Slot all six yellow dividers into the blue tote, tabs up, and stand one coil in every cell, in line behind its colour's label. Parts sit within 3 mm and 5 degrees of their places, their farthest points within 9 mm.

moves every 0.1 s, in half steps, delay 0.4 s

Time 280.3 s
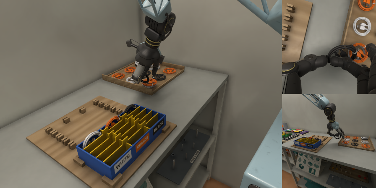C529 R490595447465591523539492592005t500485658i530596676m500513660r470594676e495458344

R528504439499462519500
R526506442497462518500
R524508448496462519500
R523508450494462520500
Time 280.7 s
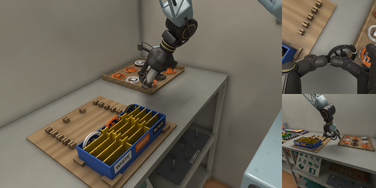C529 R495595434449585514515492599005t500485658i530596676m500513660r470594676e501454349

R523510450492462519500e507528571
R520512450492462519500e502534567
R519512452492462519500e502540567
R517514458490460518500
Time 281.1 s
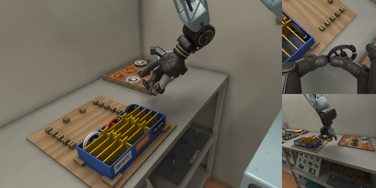C529 R500596422436577500490492599005t500485658i530596676m500513660r470594676e504455360

R515516464489460516500
R509518470487462518500
R505520475486462517500e495556563
R503520478485462514500e492558553
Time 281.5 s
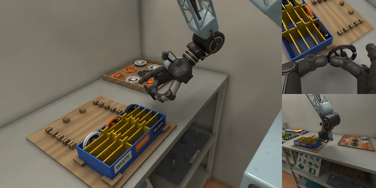C529 R503598412430568479466493594005t500485658i530596676m500513660r470594676e505461372

R503520478485460514500e491558548
R504520481488464514500e495552543
R504524483489472512500e492550536
R501524488493482507500
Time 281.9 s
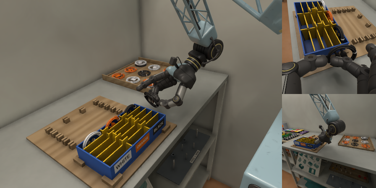C529 R505601405431557456443495582005t500485658i530596676m500513660r470594676e504471384

R499522494495490504500t500506497i500499500m500489493
R501514498t500505497m500490494r500500501
Rt500503499i500498500m500494496
R500502500i500500499r500501500
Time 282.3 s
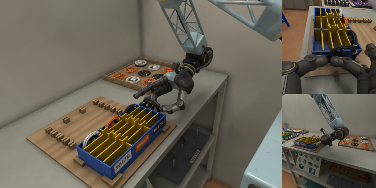C529 R506605401438547437427495568005t500485658i530596676m500513660r470594676e503481391

Ri500502499r500502499
hold
hold
R500500500502500501500
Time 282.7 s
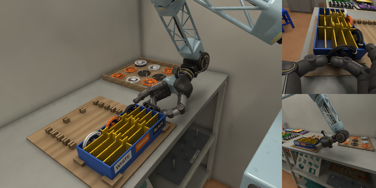C529 R506607400440546435425495566005t500485659i530594676m500513660r470595676e503483392

R500502500
R500504500
R500506500
R500508500
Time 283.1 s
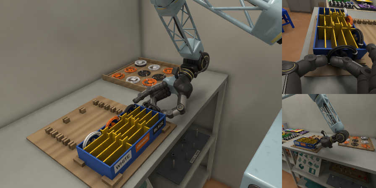C529 R506608400440546435425495566005t500484659i530597675m500512660r470596675e503483392

R501508498t500503498i500501500m500496497r500501500
R501506498t500501499i500501500m500499499
R500504500t500499500i500499500m500501500r500499500
Rr500499500
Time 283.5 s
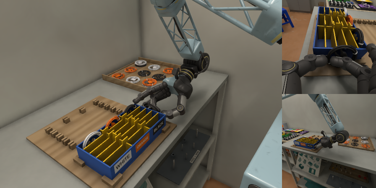C529 R505608400439546435425494566005t500484659i530597675m500512660r470597675e503483393

Rt500498500m500501500
Rt500498500m500502500
Rt500498500i500499501m500502500
hold
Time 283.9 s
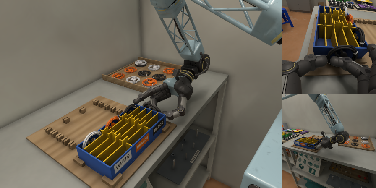C529 R506609400439546435425493566005t500484659i530598675m500513659r470596676e503484394

R501502498t500498500i500498501m500501500
Rt500498500i500498501m500502500
R504502498
R508500506499498497500i500497502
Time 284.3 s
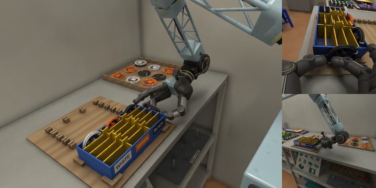C529 R506609400439546435425493566009t500482659i530598674m500515660r470596675e503484394

R512498514501496498500e499504502
R512494518507490500500
R507490515513484502500i500509495r500509495
R504484512521478505500t500500499i500517491r500518489
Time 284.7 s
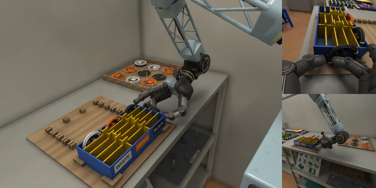C529 R506609400439546435425493566013t500480659i530598674m500516660r470596675e503484394

R502482508524472507500i500517490r500520488
R498478506526470508500i500516489r500518488e490466462
R494478505527470507500i500512490r500512491e489466456
R491478503527468507500i500513489r500507494e490464452
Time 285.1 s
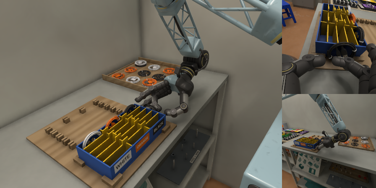C529 R508608404445551434419487557013t500480659i530604672m500516660r470604671e503482392

R491478503527468507500r500504496e494462452
R491480503529468508500i500506494e495462451
R489480502528470509500i500503497r500502499e495460448
R488480499526470508500i500503497
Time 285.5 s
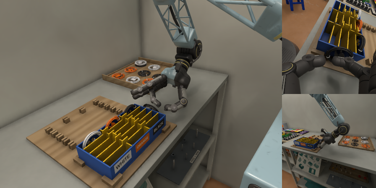C529 R508604405456560433410473535013t500480658i530618663m500516660r470622659e501475384

R487480498527470507500i500503497
R484482499527468507500i500503497
R485482497527468507500
R485482497527470507500i500503497e503464443
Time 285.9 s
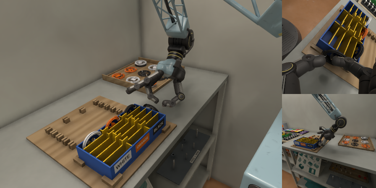C529 R506600405466570437407463509013t500480658i530619662m500516660r470626656e501467374

R486484495529470508500i500503497e505464440
R485486494528470509500e508466442
R486488495526470508500i500505496e510466446
R488488496527470507500i500506495e513466446
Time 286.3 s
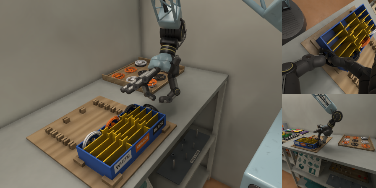C529 R503596405475580445410460481013t500480658i530617664m500516660r470624657e502459363

R487490494529468508500e516464445
R489492492529468508500i500505496e517466448
R490494493527470507500i500505496e519466452
R492496494527472507500i500505496e521470456
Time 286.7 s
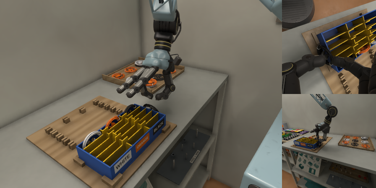C529 R500594404481588457420460455013t500480658i530618663m500517660r470624657e504452352

R492496494524474507500i500503497e523472460
R495496494518478505500e519478469
R498498496512486504500
R498500499506494502500
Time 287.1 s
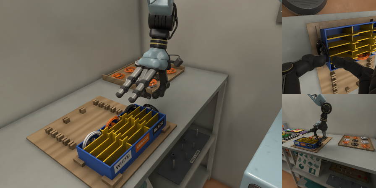C529 R498593403484594470434467432013t500480658i530622659m500517660r470624657e507445343

hold
hold
hold
hold
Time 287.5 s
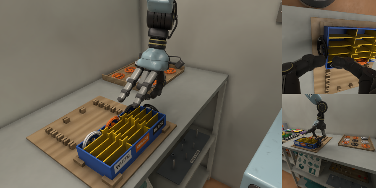C529 R498593403484596478443472422013t500480658i530624657m500517660r470624657e510442338

R500508500505500496500
R498514499509500494500
R498522496511498491500
R497526498511500491500
R498528499509500494500e477518481
R498522499
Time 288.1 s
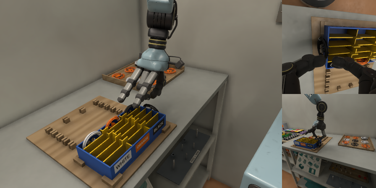C529 R498594403485597480443475422013t500480658i530624657m500517660r470624657e509443337

R502516501
R502510501
hold
hold
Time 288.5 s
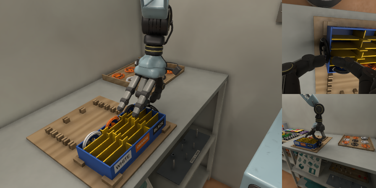C529 R497599403490599486442483420013t500480658i530624657m500517660r470624657e505446333

hold
hold
Rt500504500m500497501
Rt500505500m500496501
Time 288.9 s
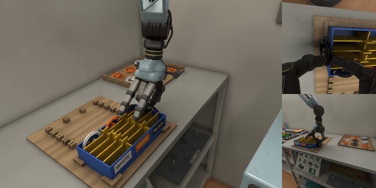C529 R497601403490599486442483420013t500480658i530624657m500517660r470624657e505447334

Rt500505500m500495500
Rt500504500m500495500
Rt500500499m500497498
Rt500502498i500496504m500493496r500498502
Rt500505496i500493506m500489493r500494505
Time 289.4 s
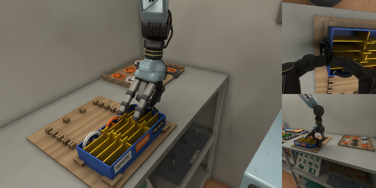C529 R497601403490599486442483420007t500483658i530624657m500514661r470624657e505447334

Rt500507496i500493506m500489494r500490508
R502496501i500492506r500491507
R504490505t500508496i500492506r500492506
R506476509i500492506r500492505
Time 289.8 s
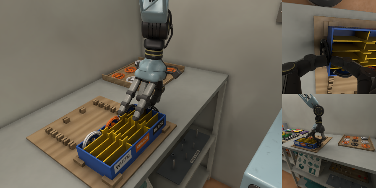C529 R497601403490599486442483420006t500484658i530623658m500512660r470623658e505446334

R508458510t500508495i500492505r500492505
R506440509501502498500i500492505r500492505e527472475
R504430505501508498500i500493504r500492505e531470466
R499438502500518500500i500492504r500492505e530474465
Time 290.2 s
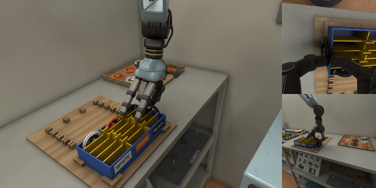C529 R498599403490599486442483420005t500484659i530613666m500512660r470613666e506445334

R498454499499530502500e523480470
R498468496499536502500i500494503m500490495e514488473
R493476493499540502500i500494503r500499500
R491480492499542502500
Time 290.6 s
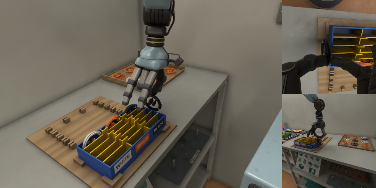C529 R499587405490599487439484422005t500484659i530604672m500512660r470603673e513439328

R490482490499542502500
R488482489499540502500r500498501e505498462
R485484487499540502500
R485486487500540500500
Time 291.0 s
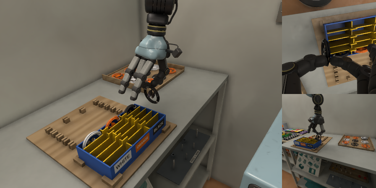C529 R498581404485598490421482441005t500484659i530597675m500512660r470599675e515437323

R485488487500540500500e500502458
R486490485501540503500e498504457
R484492484501542503500e497508459
R485494487499542502500e494510457
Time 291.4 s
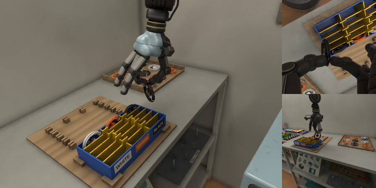C529 R495577402482598494408481466005t500484659i530595676m500512660r470597676e516436315

R485496487499540502500e491514457
R485498487499540502500e489516456
R486498488501540503500e488516455
R488502489501542503500
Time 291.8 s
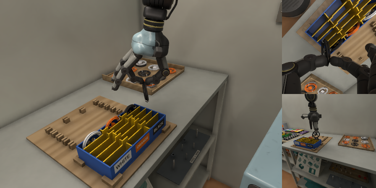C529 R492575399480598500402480494005t500484659i530595676m500512660r470597676e516438306

R488504489501540503500
R490506490499540502500t500509494m500491496r500499500
R493506493499540502500e478532458
R493514495500538500500e475534463
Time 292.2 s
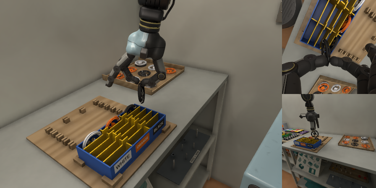C529 R489575397480598506405479522005t500484659i530595676m500512660r470597676e513441298

R496522495500528500500m500489495r500499500e476530476
R498526499500518500500
R500526500
R500520500
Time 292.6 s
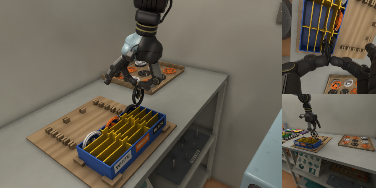C529 R487576395481598511415478549004t500485658i530595676m500513661r470596676e509447290

hold
R502502501
hold
hold
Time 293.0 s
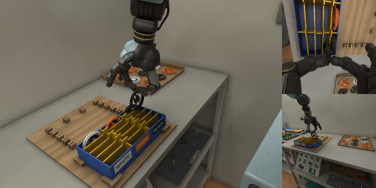C529 R486581395483598513421478558004t500485657i530595676m500513661r470594676e506450289

R495504504501500503500
R490510508
R490518508
R494524505e481514506
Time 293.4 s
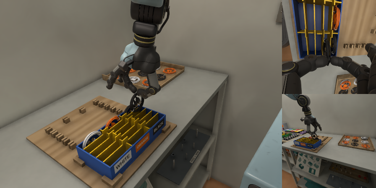C529 R487582395482598513421478558004t500485657i530595676m500513661r470594676e506450290

R497532501e479518510
R500540500e476520513
R500546500e476520517
R502546501e476522517
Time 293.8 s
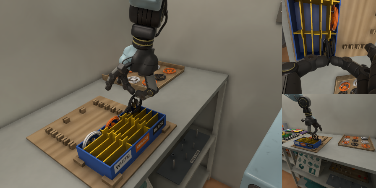C529 R485585396482597513422477558004t500485657i530595676m500513661r470595676e503452292

R500538500e479520512
R502530501
R500520500t500507496m500488493
R500512500
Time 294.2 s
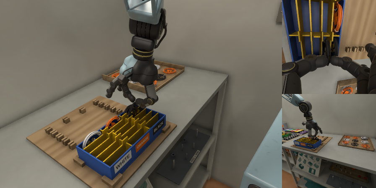C529 R485594396481597513422477558004t500485657i530595676m500513661r470595676e498456295

R500504500
hold
hold
R500504500500502500500t500503498m500494497
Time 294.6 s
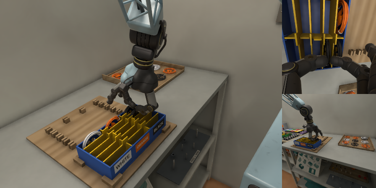C529 R485599396481597513422477558004t500485657i530595676m500513661r470595676e496459297

Rt500500501m500499500
Rt500499500m500501500
R502502501
Rt500498500m500502501
hold
R500498500t500498500
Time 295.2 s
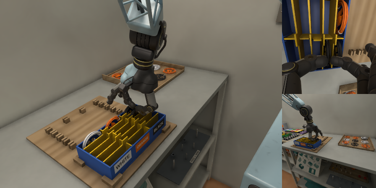C529 R485599396481597514422477558004t500485657i530595676m500513661r470595676e496459296

R500492500t500499500m500501500
R501480503502498501500i500502499r500502499
R502466508503494499500t500501500i500515492r500515492
R497462522506486499500t500498500i500520488m500502499r500517491e511486498
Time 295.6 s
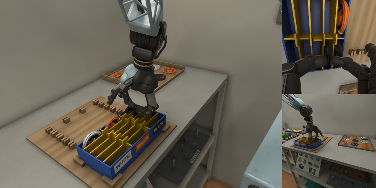C529 R485599396481597513422477558008t500484658i530595676m500515661r470595676e496459297

R492470543511476495500i500520487r500517490
R486482566513470495500i500516489r500515490
R484490586513468495500i500511492r500513490
R482494602515470496500i500507494r500510492e470520567
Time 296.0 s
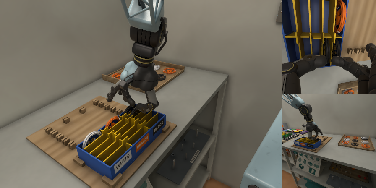C529 R485594397481597514421476556009t500483657i530603673m500515661r470602673e498456296

R481500611515472496500i500503497e464530573
R478504612512474496500e464534580
R479508614511476498500i500505496e469534586
R479510614511478498500i500505496r500501499e472536585
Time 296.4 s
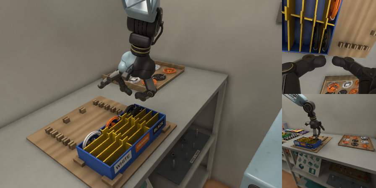C529 R482591411481596518410475536012t500481657i530623659m500517660r470620661e494458306

R479510614511478498500e476538588
R479512614511478498500i500501499e478540587
R481514616511480498500e483542588
R477516613511480498500e486544587
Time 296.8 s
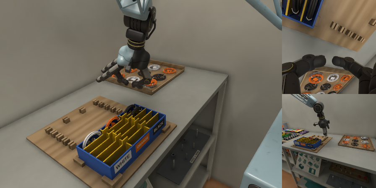C529 R478592434480595523404476517012t500481657i530623659m500517660r470624658e487465323

R477516613511480498500e490544588
R478518612510478500500e494548589
R480518613510478500500e499548589
R480520613513478499500e503550587
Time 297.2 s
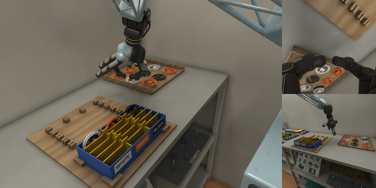C529 R473595457479594526402478501012t500481657i530623658m500517660r470625657e483474341

R478524612513476499500e507552588
R478526612514474497500e510556587
R477528611514470497500e514556588
R480528596514472497500e517550577
